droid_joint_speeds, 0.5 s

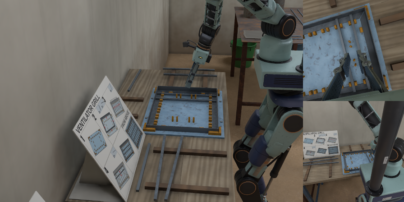R joints -41 48 -58 144 -68 -42 71, 397 -64 87, 32 0 -95, 0 -100 0, 23. Torso joints 405. Base. Camera 334 1696 860, 12 -89 -45, -99 -13 -2

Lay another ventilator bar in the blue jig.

[0.65, 0.11, -0.18, -0.11, -0.30, -0.36, -0.39, 0.84, 0.001, 0.000, 0.000, 0.000]
